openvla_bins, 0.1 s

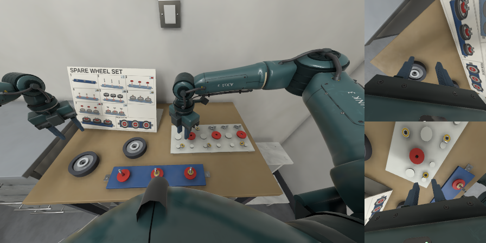R 4 47 496, -1 72 70, 68 52 -52, 32. L -448 43 493, 1 71 70, 74 -48 48, 55. Base. Head -10 45. Camera 482, 0 -71 -70

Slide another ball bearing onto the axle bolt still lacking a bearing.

142 115 142 128 128 128 73 128 128 128 128 128 128 128 128 128 128 128 128
